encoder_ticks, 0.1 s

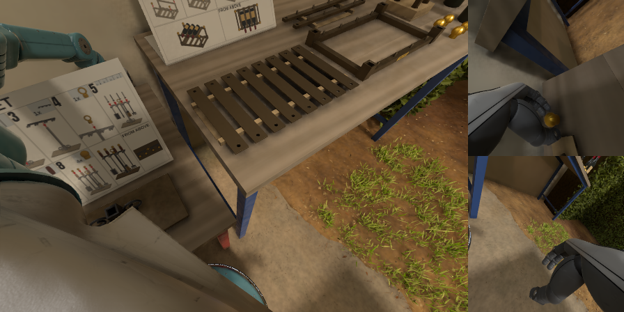R joints -58 32 9 99 21 11 13, 100 -419 470, -1 0 -100, 100 -1 -1, 50, tips 15 14 125, 21 80 125, 4 79 125. L joints 108 75 -133 50 127 -30 -34, 482 721 648, -21 16 -97, -97 -17 18, 40, tips 15 -19 124, 21 -75 125, 4 -75 125. Torso joints 118. Base. Head 33 59. Camera 217 37 1151, 44 28 -85, 54 -84 0
1392,2417,2149,3176,2287,2172,2196,50,15,14,125,21,80,125,4,79,125,3279,2906,539,2613,3493,1706,1666,40,15,-19,124,21,-75,125,4,-75,125,118,0,0,2048,2421,2716

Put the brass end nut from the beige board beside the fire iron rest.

1392,2417,2149,3176,2287,2172,2196,50,15,14,125,21,80,126,4,80,125,3270,2905,542,2611,3499,1710,1662,41,15,-20,125,21,-75,125,4,-75,125,118,0,0,2048,2421,2716
